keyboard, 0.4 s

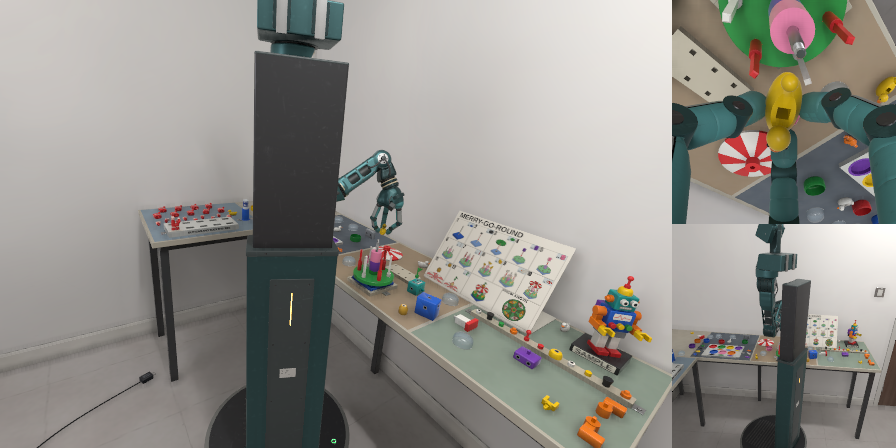R 205 380 1133, -7 99 10, -81 -12 58, 20, tips 0 -21 152, 16 10 152, -13 8 150. Base. Camera 1391, 3 32 95, 100 -9 0

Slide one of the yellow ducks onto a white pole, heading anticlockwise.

> d31 f26 s36 e1 x14 thumb 0 2 -1 index -3 -2 -1 middle 3 -2 -1
